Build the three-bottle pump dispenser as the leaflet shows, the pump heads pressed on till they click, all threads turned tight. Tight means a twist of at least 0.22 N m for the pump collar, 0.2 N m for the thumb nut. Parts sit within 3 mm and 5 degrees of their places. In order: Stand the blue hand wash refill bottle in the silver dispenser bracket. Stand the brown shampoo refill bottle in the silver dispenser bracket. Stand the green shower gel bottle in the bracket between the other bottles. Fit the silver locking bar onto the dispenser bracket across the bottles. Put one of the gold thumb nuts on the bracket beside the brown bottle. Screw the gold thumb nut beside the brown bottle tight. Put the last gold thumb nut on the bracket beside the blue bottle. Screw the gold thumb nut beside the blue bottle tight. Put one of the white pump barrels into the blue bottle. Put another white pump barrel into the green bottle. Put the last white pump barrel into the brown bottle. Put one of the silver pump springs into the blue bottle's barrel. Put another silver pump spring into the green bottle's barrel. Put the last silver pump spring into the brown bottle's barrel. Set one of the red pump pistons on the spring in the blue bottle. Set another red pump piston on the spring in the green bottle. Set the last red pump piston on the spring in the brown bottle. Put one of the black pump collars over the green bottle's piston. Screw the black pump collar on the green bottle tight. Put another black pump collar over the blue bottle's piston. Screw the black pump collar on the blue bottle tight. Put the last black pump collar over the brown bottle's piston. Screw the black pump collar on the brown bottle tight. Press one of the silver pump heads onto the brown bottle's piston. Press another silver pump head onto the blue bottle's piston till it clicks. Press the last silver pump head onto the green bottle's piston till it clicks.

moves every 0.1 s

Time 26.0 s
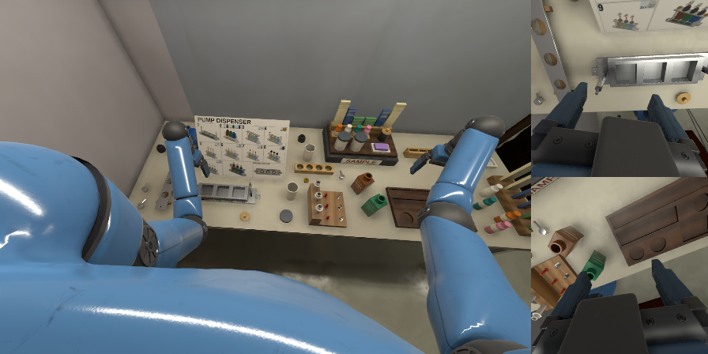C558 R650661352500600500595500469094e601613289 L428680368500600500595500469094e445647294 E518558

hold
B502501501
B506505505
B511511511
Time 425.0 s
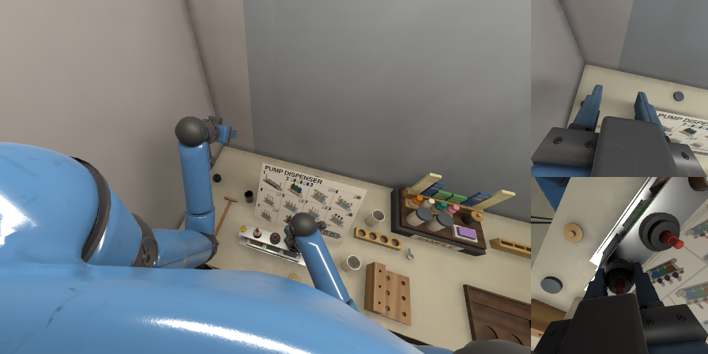C558 R528706300500600500459500591041e557653225 L466635381519571568596500473051e453650285 E518558

R500500500500556500500
R500500500500557500500
R500500500500557500500
R500500500500556500500
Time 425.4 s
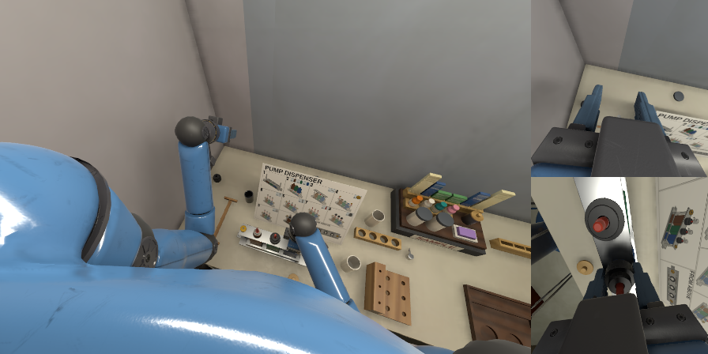C558 R528706300500600500533500595041e557653225 L466635381519571568596500473051e453650285 E518558

R500500500500556499500
R501500500500556499500
R501500500501556500500
R501500500501556500500
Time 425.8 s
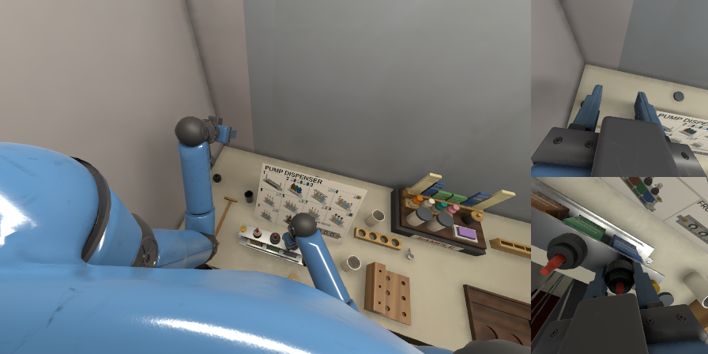C558 R528706299499600500596500528041e557653225 L466635381519571568596500473051e453650285 E518558

R500500500500557499500
R500500500500557499500
R501500500500556500500
R501500500500556500500
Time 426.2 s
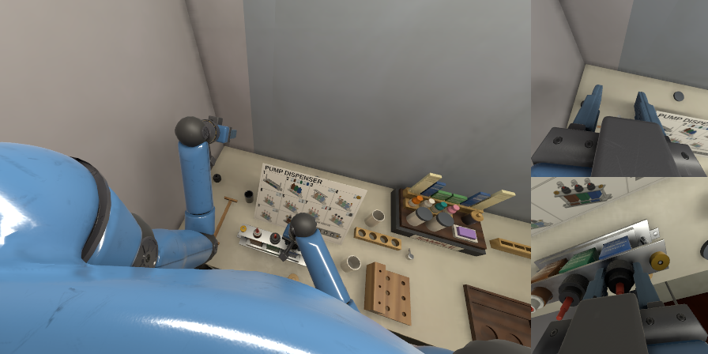C558 R528706300499600500584501445041e557653225 L466635381519571568596500473051e453650285 E518558

R500500500500556499500
R500500500500556499500
R501500500500557500500
R501500500500557500500
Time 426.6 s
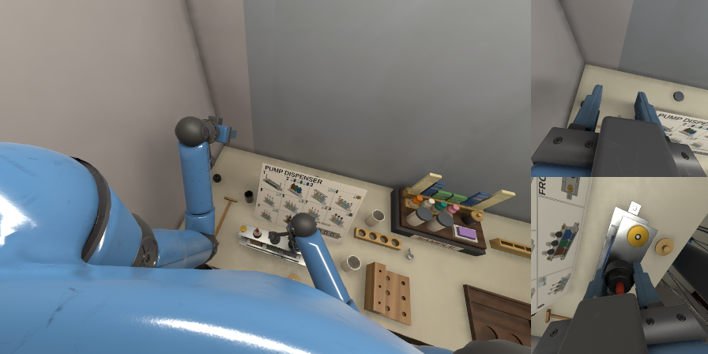C558 R528706300500600500513500401041e557653225 L466635381519571568596500473051e453650285 E518558

R500500500500556500500
R500500500500556500500
R500500500500556500500
R500500500500553500510
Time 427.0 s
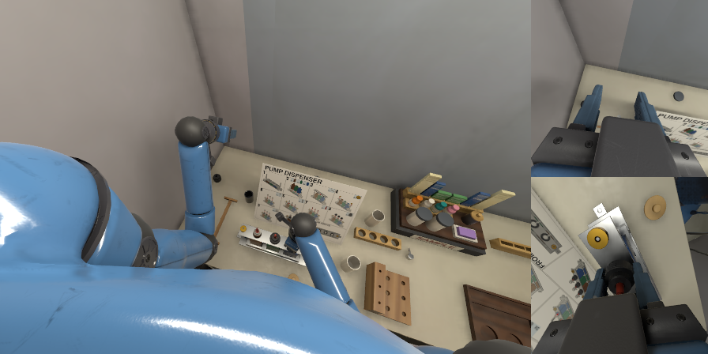C558 R528706300500600500434500425041e557653225 L466635381519571568596500473051e453650285 E518558

R500500500500535500509
R500500500500516500500
R500500500500506500500
hold
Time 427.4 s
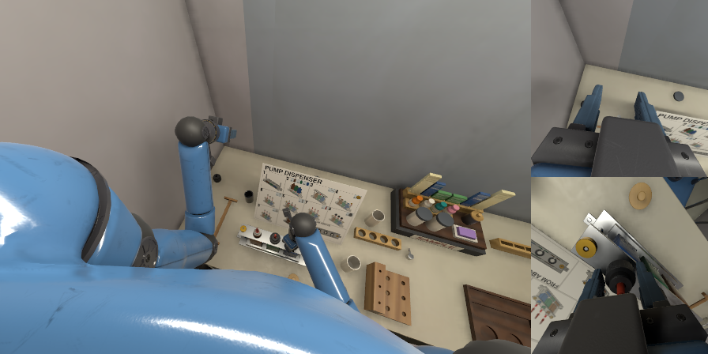C558 R528706300500600500418500443050e557653225 L466635381519571568596500473051e453650285 E518558

hold
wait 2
R500500499500476500500
R500500499500452500500
R500500500500444500500
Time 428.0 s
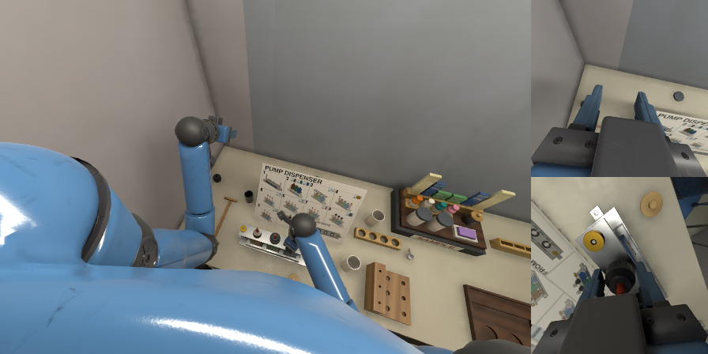C558 R528706299500600500443500418050e557653225 L466635381519571568596500473051e453650285 E518558

R500499500500444500500
R500499500500444500500
R500500500500444500500
R500500500500444500500
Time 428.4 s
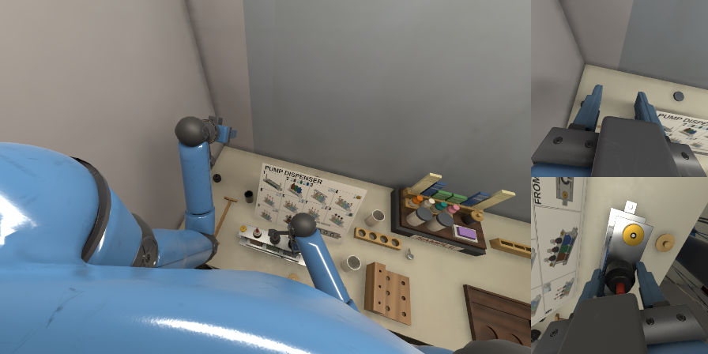C558 R528706300500600500525500403050e557653225 L466635381519571568596500473051e453650285 E518558

R500500500500443500500
R500500500500443500500
R500500500500444500500
R500500500500444500500
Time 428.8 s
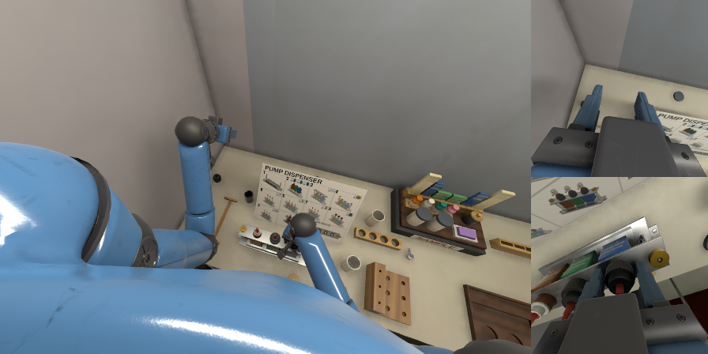C558 R528706300500600500590500456050e557653225 L466635381519571568596500473051e453650285 E518558

R500500500500444500500
R500499500500444500500
R500499500500444500500
R500500500500444500500
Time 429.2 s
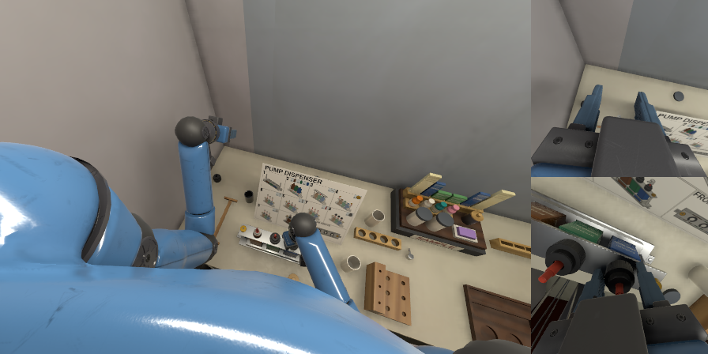C558 R528706300500600500596500528050e557653225 L466635381519571568596500473051e453650285 E518558

R500500499500444500500
R500500500500444500500
R500500500500444499500
R500500500500444500500
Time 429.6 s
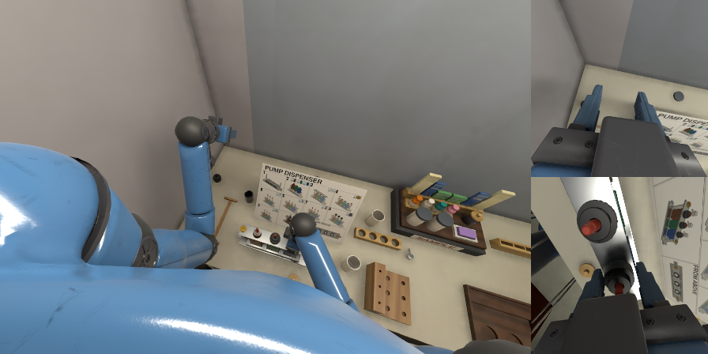C558 R528706300500600500531500595050e556653225 L466635381519571568596500473051e453650285 E518558

R500499500500444500500
R500499500501443500500
R500500500500443500500
R500500499500444500500
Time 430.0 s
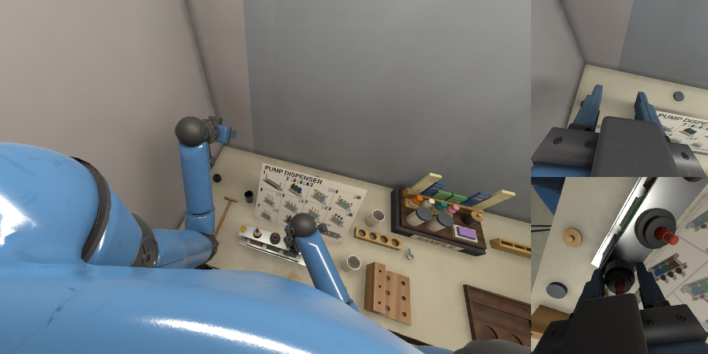C558 R528706300500600500448500586050e557653225 L466635381519571568596500473051e453650285 E518558

R500500500500444500500
R500500500500444500500
R500500500500447500486
R500499500500465500500
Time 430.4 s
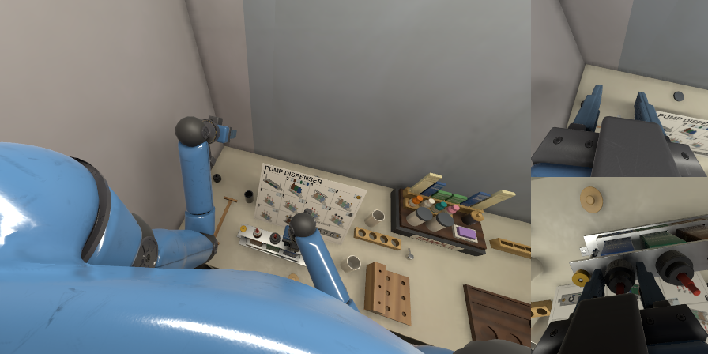C558 R528706300500600500402500519050e557653225 L466635381519571568596500473051e453650285 E518558

R500499500500484500500
hold
R500500500500499500500
hold
